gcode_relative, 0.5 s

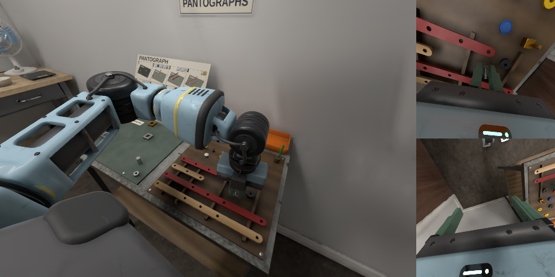R 384 -198 228, 0 0 -100, 0 100 0, 110. L 452 117 23, -1 0 -100, 24 -97 -1, 15. Base. Head 34 39. Camera 210 48 414, 64 44 -63, 56 -83 0

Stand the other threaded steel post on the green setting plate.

T2 G91 G1 X0.3 Y7.4 Z29.2 A0.0 B0.0 C-0.3 S0.0
